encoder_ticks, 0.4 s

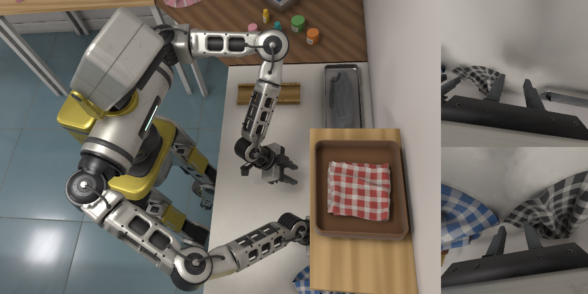R joints 72 19 -104 67 47 -39 -122, 622 -72 40, 59 17 -79, -27 96 0, 37. L joints 89 17 -128 110 39 -73 -53, 445 93 64, 57 14 -81, -24 97 0, 40. Torso joints 447. Base. Camera 592 -376 1222, -30 38 -88, 92 34 -17
2869,2261,863,2805,2579,1606,663,37,3059,2246,595,3296,2494,1213,1450,40,447,0,0,2048

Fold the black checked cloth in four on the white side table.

2859,2221,864,2720,2620,1637,612,37,3059,2246,595,3296,2494,1213,1451,40,447,0,0,2048
